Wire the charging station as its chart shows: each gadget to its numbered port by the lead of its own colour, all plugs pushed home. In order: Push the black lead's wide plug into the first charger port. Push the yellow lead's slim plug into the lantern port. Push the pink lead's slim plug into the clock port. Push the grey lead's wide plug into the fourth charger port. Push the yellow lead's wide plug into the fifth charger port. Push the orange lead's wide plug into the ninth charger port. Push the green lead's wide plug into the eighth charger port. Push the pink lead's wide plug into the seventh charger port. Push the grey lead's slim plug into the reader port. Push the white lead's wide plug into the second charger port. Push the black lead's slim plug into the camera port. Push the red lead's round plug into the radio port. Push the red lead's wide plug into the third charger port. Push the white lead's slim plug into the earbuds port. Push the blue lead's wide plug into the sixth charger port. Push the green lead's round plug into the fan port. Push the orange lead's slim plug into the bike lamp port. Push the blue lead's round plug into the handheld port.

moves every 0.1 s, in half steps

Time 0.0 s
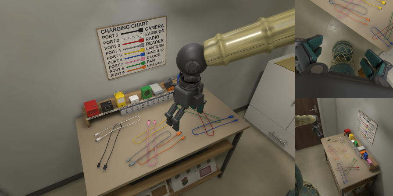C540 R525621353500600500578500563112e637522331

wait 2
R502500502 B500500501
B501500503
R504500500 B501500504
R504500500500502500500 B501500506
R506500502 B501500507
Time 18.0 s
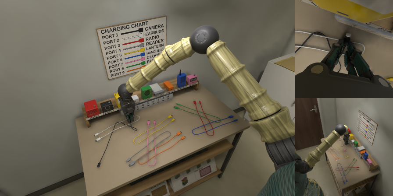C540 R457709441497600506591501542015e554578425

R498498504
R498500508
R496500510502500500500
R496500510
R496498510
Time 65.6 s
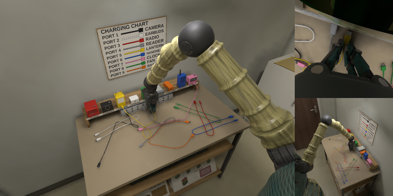C540 R493709460497600506591500541015e535562387

R496498510
R496500510502500500500
R496500510504500500500
R494502510506500502500
R494502512508500504500
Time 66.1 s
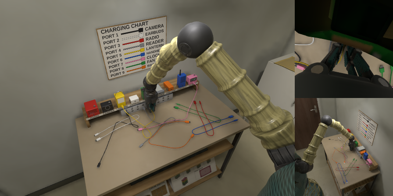C540 R492709462497600508591500541015e534563388

R494502512
R494500512
R494500512
R494500512
R500500500502500500500
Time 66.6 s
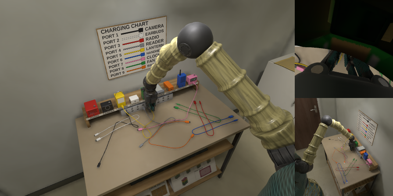C540 R492709463496600509591500541015e534564388

hold
hold
hold
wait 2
R500500498502500502500
hold
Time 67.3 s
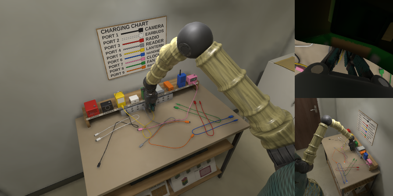C540 R492710463496599510591500541015e534563388

R500500496
hold
hold
R500498498
hold
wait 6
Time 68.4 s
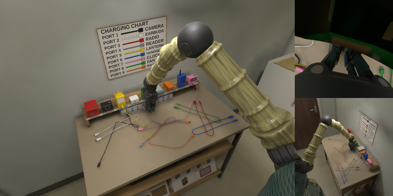C540 R492710463496599510591500541015e534563387

R500498498500500500515
hold
R500500498
hold
R502496498
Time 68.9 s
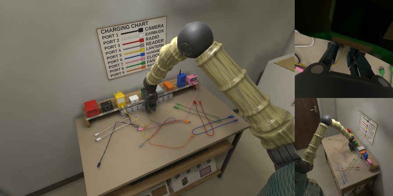C540 R492710463496599510591500541030e534563387

R504478496
R510460492500508500500
R528450480498534500500
R548456469498558498500
R561474463496574498500
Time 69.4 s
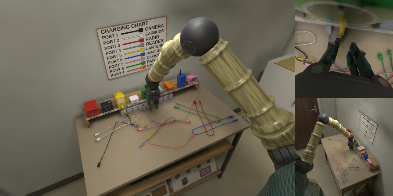C540 R498701459498599510598500519030e535557378

R567490463496582498500
R569500465496584500500
R569500465496584500500
R569498463496582500500e475508452
R569498463496582500500e475510454
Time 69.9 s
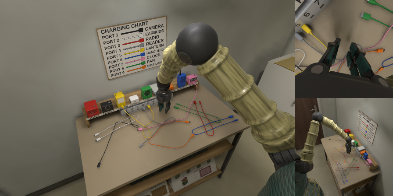C540 R516699450503600506584500445030e529557363

R567500463496582502500e479510462
R567500463496582502500
R567500463498582502500
R565502465498582502500
R562508467498578502500
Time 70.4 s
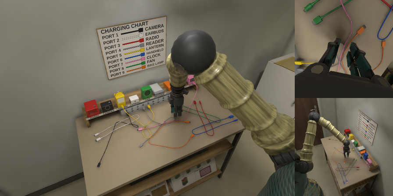C540 R534700440502600501521500402030e525558355

R554518471498566502500
R536530481500544502500e488516506
R518536490500522500500
R506528496
R502516498
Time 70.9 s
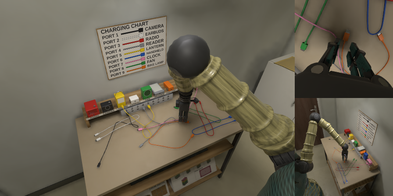C540 R543707436501600499485499401030e523561357

R500506498
hold
hold
hold
R502512500502500500492
